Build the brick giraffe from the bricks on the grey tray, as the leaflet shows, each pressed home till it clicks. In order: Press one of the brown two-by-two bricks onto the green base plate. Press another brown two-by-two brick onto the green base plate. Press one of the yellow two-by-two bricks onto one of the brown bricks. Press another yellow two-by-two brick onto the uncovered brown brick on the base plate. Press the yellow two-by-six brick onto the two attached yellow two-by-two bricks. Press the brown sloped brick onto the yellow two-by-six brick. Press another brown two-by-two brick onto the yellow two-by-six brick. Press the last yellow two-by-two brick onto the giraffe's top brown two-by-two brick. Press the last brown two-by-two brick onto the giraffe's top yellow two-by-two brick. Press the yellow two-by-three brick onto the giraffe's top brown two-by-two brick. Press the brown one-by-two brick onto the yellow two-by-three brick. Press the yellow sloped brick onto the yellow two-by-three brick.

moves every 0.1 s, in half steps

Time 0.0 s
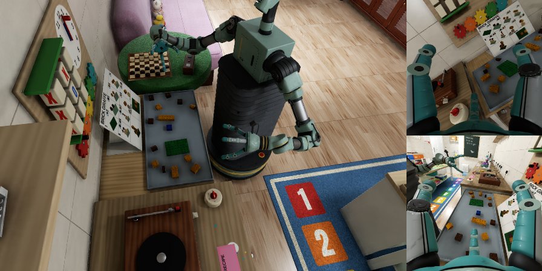C554 R452715540530507405412541475142t500418647i571541647m429541647e491745616 L531721402401507509509497600142t500582647i571459647m429459647e643749429

R502498501 L502498501
R502492501 L502492501
R502480501e498482499 L502478501e498482499
R502460501e498462499 L502460501e497464498
R502442501e498446499 L502442501e498446496
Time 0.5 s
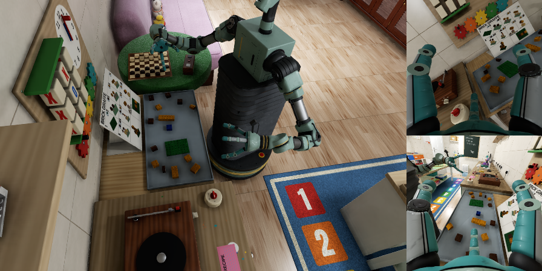C554 R452712539530507405412541475142t500418647i571541647m429541647e491743616 L531718402401507509509497600142t500582647i571459647m429459647e643747428

R503430502e496438499 L502432501e499438494
R503432502e497438498 L502432501e499438494
R502436501e497440498 L502436501e498440496
R502446501e501444498 L502446501e499446502
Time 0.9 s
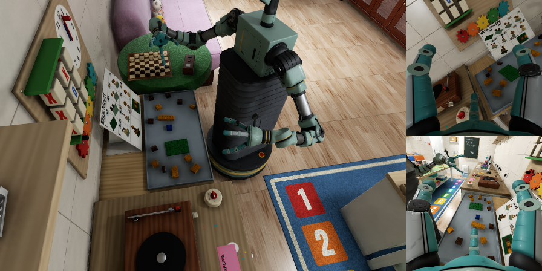C554 R452702540530507405412541475142t500418647i571541647m429541647e491733616 L531708402401507509509497600142t500582647i571459647m429459647e643737428

R502464501e503456500 L502462501e498458506
R502480501
hold
hold
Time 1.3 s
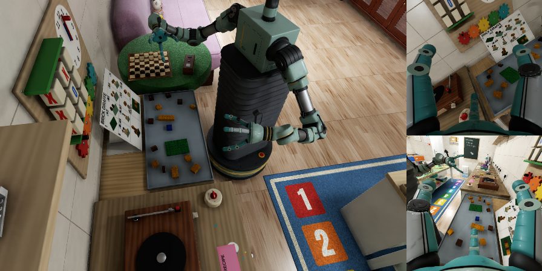C554 R452698540530507405412541475142t500418647i571541647m429541647e491728616 L531704402401507509509497600142t500582647i571459647m429459647e643732429

hold
B500501500
B502506501
B504514503
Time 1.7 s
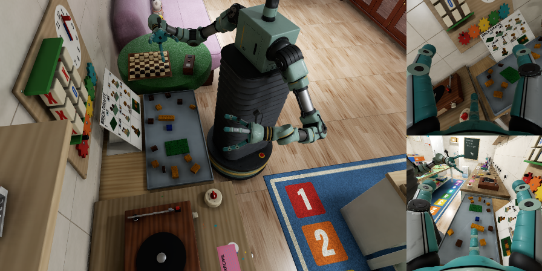C554 R452698539531507405412541475142t500418647i571541647m429541647e492728615 L531703401401507509509497600142t500582647i571459647m429459647e643732428

B507523505
B509532506
B511541508
L505500496 B513548510
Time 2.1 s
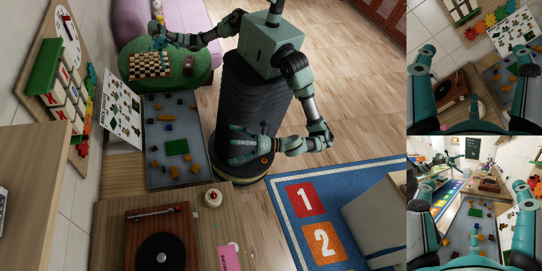C554 R455698520533507406413541473142t500418647i571541647m429541647e493728600 L537704384400507507507497600142t500582647i571459647m429459647e648732415

B515554511
B517558511
B518562512
B520567510
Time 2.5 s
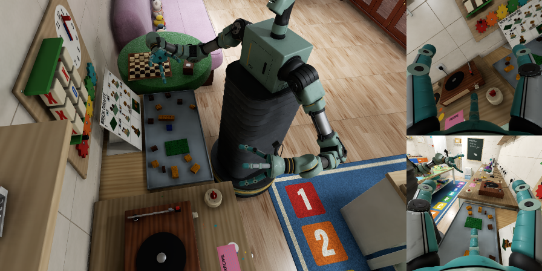C554 R457699494535506407414542470142t500418647i571541647m429541647e496728572 L544703361400508504504498600142t500582647i571459647m429459647e658732394

B519568513
B518568515
B517567515
B517564513
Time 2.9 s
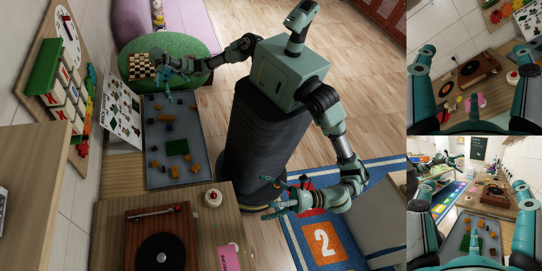C554 R469697458539507408415541467142t500418647i571541647m429541647e502729538 L561704328400507500500497600142t500582647i571459647m429459647e671732368

B517559512
B516554511
B514549510
B512543509
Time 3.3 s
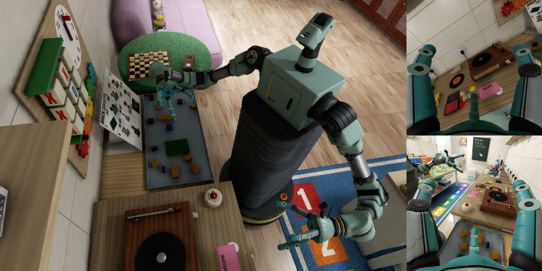C554 R476698427543507410416541464142t500418647i571541647m429541647e507729511 L573704301400507496496497600142t500582647i571459647m429459647e681732346

B510535507
B507526505
B505517504
B503509502
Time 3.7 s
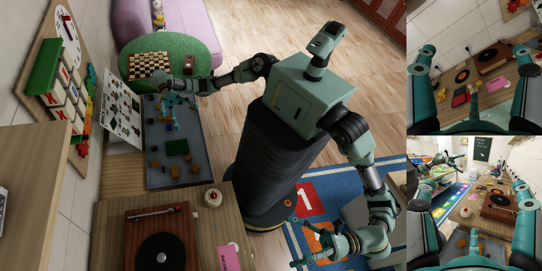C554 R480697415544507410417541462142t500418647i571541647m429541647e510729498 L579704290400507495495497600142t500582647i571459647m429459647e687732335

hold
hold
hold
hold
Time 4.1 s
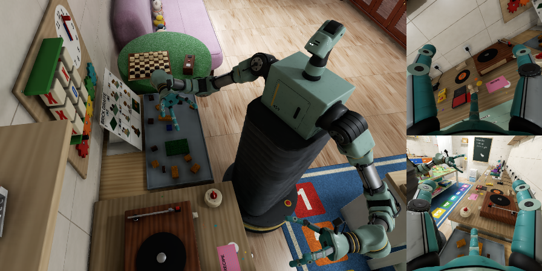C554 R480698416544507410417541462142t500418647i571541647m429541647e510729497 L578703291400507495495497600142t500582647i571459647m429459647e687732335

hold
hold
hold
hold
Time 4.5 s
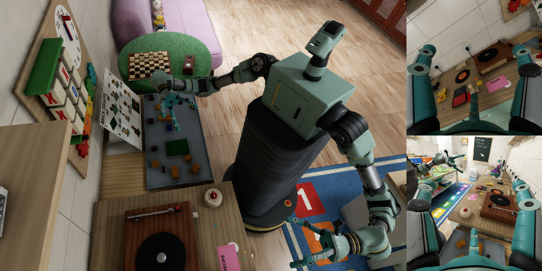C554 R480698415544507410417541462142t500418647i571541647m429541647e510729497 L578704290400507495495497600142t500582647i571459647m429459647e687732335

hold
R506500499500502500500
R503500500501504498500
R498502499501506498500e496494505
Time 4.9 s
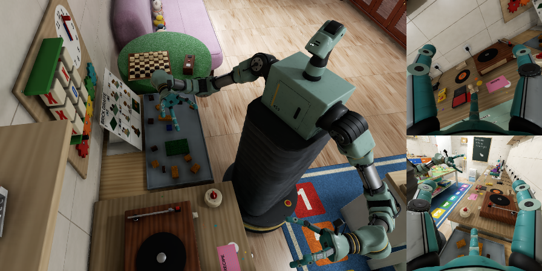C554 R480698415543507410417541464142t500418647i571541647m429541647e510729497 L578703290400507495495497600142t500582647i571459647m429459647e687732335

R493506503501510496500e499494512
R488508503502514494500
R484510506501518491500e505496524
R480510508501522488500e509494529
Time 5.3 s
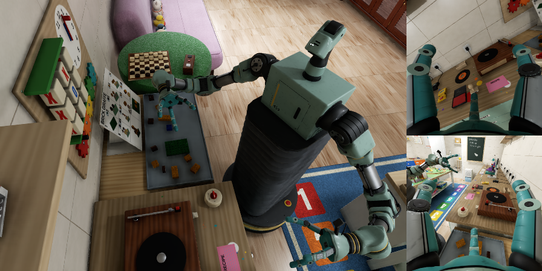C554 R478699416537506407416544469142t500418647i571541647m429541647e511729499 L578703290400507495495497600142t500582647i571459647m429459647e687732335

R476512510502526487500e511494535
R472514512502530484500e515494538
R467514515501532481500e515494541
R462512519500536480500e518492543
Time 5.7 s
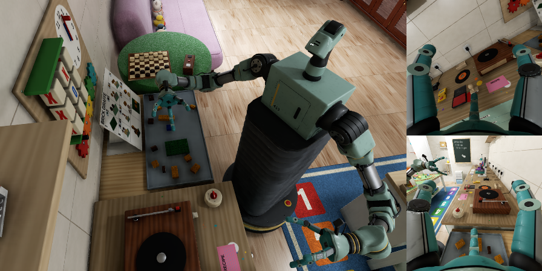C554 R471701417522504402416552484142t500418647i571541647m429541647e515729506 L578703290400507495495497600142t500582647i571459647m429459647e687732335

R458510524499538477500e519490546
R456508527496540475500e522488548
R452508532495542472500e524486549
R451506536492544470500e525484550
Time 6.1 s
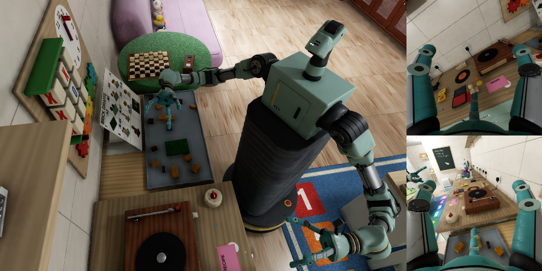C554 R464703421504502400422562498142t500418647i571541647m429541647e519728515 L578703290400507495495497600142t500582647i571459647m429459647e687732335

R450504543491546469500e524482552
R449502547488548469500e524478552
R450500553486548468500e524476552
R449498557483548468500e524470549
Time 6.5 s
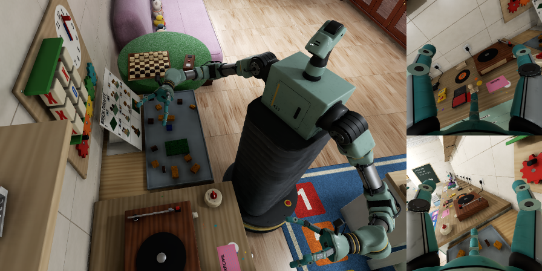C554 R455703428479498402435575512142t500418647i571541647m429541647e524724526 L578703290400507495495497600142t500582647i571459647m429459647e687732335

R451496561482548467500e520468547
R453496565479548468500e520466544
R456496567476550468500e518466540
R460494570475548470500e515464538
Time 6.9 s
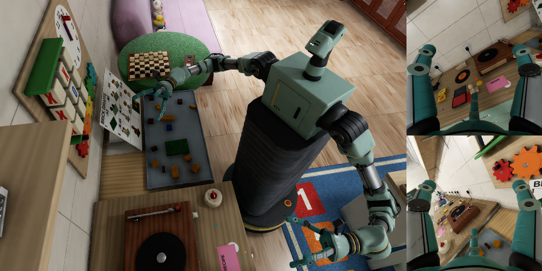C554 R446703438454494412454587518142t500418647i571541647m429541647e529717535 L578703290400507495495497600142t500582647i571459647m429459647e687732335

R463494572473548473500
R467492573472546475500
R472494573470546476500
R477494572470544476500
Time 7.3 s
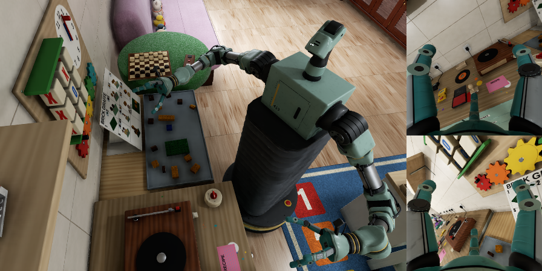C554 R438702451430490429474596512142t500418647i571541647m429541647e532708542 L578703290400507495495497600142t500582647i571459647m429459647e687732334

R483496572471542479500e503464520
R488496571471540482500e499466514
R494496567472538485500e495464511
R499496563474536488500e491464509
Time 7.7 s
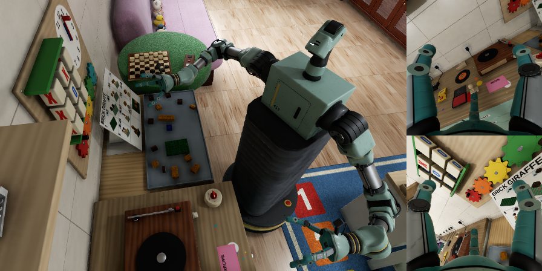C554 R435702463416488447486599501142t500418647i571541647m429541647e533701546 L578703290400507495495497600142t500582647i571459647m429459647e687732334

R502496558474534491500e488464506
R506498556476532492500e485464504
R510498551479530495500e483464503
R512498548481526496500e481466499
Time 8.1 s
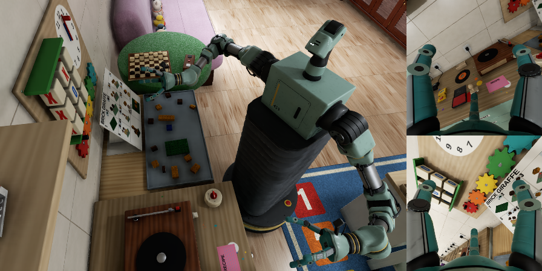C554 R435702471408487462489599492142t500418647i571541647m429541647e533695548 L578703290400507495495497600142t500582647i571459647m429459647e687732335

R514498542482524497500e480468498
R513498537484520498500e478468496
R515498531487518498500e478468496
R516496526488516499500e476472492
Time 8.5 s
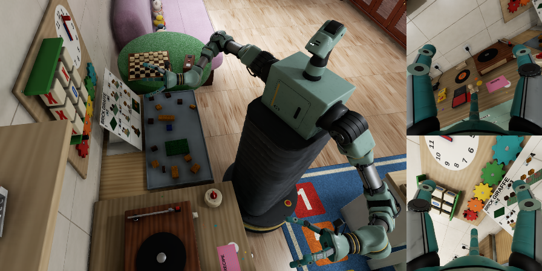C554 R436702478404485476489598484142t500418647i571541647m429541647e532691549 L578703290400507495495497600142t500582647i571459647m429459647e687732335

R515496523490514500500e476472492
R513496519493512500500e477478491
R512496514494508501500e477478491
R511498513e480482490
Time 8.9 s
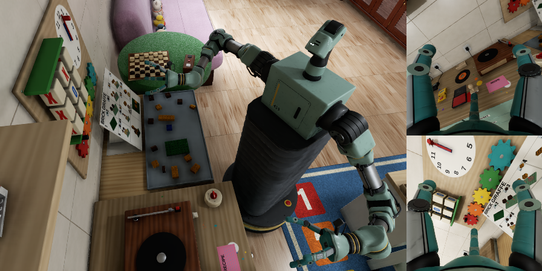C554 R437702480403484482488597481142t500418647i571541647m429541647e531689549 L578703290400507495495497600142t500582647i571459647m429459647e687732334

R509498509497504500500
hold
hold
hold
hold
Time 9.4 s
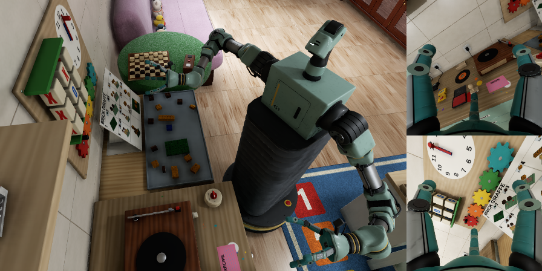C554 R438702481403484484487597480142t500418647i571541647m429541647e531688549 L578703290400507495495497600142t500582647i571459647m429459647e687732334

hold
hold
R507496500
hold
hold
R507496500
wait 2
R505498504t500501500i499500500m501500500
R501500516498506499500t500509500i492496500m508496500
R492504531496514495500t500512500i490494500m510494500
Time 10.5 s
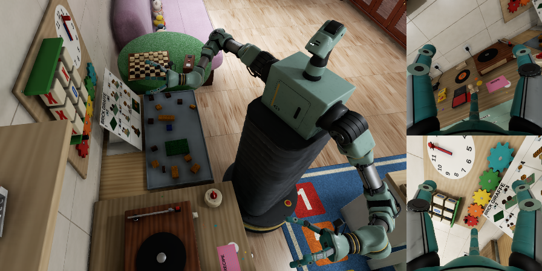C554 R438702482403484484487597480142t500421647i569540647m431540647e531688549 L578703290400507495495497600142t500582647i571459647m429459647e687732334

R485510551493524490500t500511500i491494500m509494500
R480516569489532487500t500508499i491495499m509495499
R480526582487538483500t500506500i491495500m509495500e484504488
R483532589487542481500t500505500i490495500m510495500
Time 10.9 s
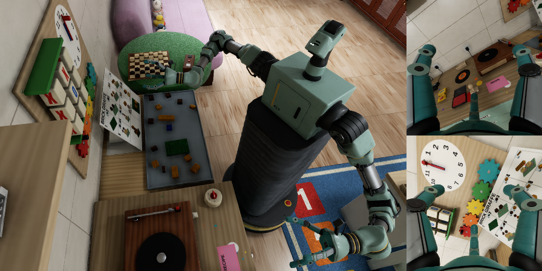C554 R434705491401490500490597477114t500434647i556532647m444532647e531691549 L578703290400507495495497600142t500582647i571459647m429459647e687732334

R487538589486544478500t500506500i490494500m510494500
R492542590486544478500t500507500i490494500m510494500
R498546585486544475500t500508500i490494500m510494500
R503552581486542475500t500508500i490494500m510494500
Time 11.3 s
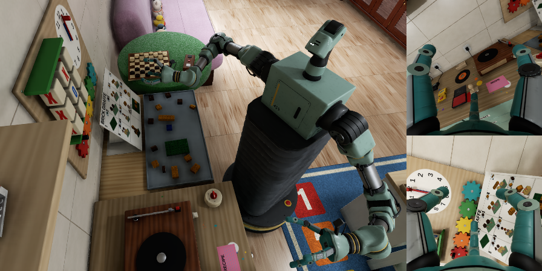C554 R432712506403502524495596471091t500442647i544526647m456526647e532694548 L578703290400507495495497600142t500582647i571459647m429459647e687732335

R508556577485542472500t500508500i490494500m510494500
R513562574487540471500t500508500i490494500m510494500e486526482
R518564567487540471500t500508500i491495500m509495500e484528481
R524568562488538469500t500511500i495497500m505497500
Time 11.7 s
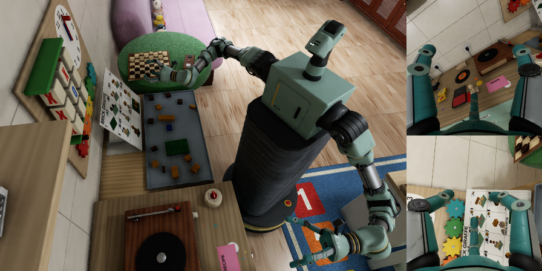C554 R433722519412519544502593464067t500452647i533519647m467519647e532699546 L578703290400507495495497600142t500582647i571459647m429459647e687732335

R529572555487538466500t500512500i496498500m504498500
R533574551487536466500t500511500
R537578544489536465500t500507499i489494497m511494497
R541582539490534463500t500503500i499500500m501500500
